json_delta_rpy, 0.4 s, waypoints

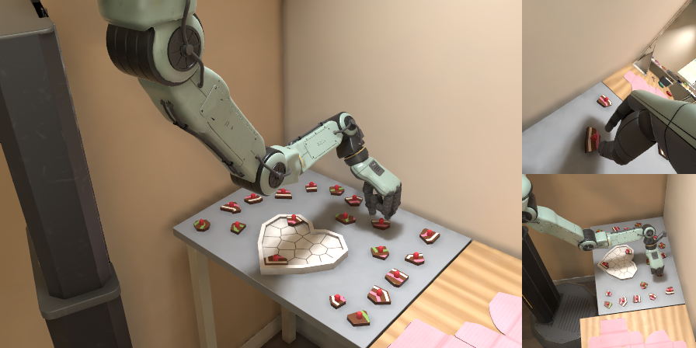R 667 164 857, 0 0 -100, 50 -86 0, 11, tips 19 35 149, 21 77 151, 8 52 89, -13 48 80. Camera -115 -803 1719, 35 78 -52, 90 -43 -4

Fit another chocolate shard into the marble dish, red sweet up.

{"arm": {"position": {"x": 11.8, "y": 6.8, "z": -26.2}, "grip": 0.01, "thumb": {"thumb_x": 0.0, "thumb_y": 6.0, "thumb_z": 0.0}, "index": {"index_x": 1.0, "index_y": -8.6, "index_z": 0.0}, "middle": {"middle_x": 0.0, "middle_y": 0.0, "middle_z": 0.1}, "ring": {"ring_x": 0.0, "ring_y": -0.5, "ring_z": 0.1}}}
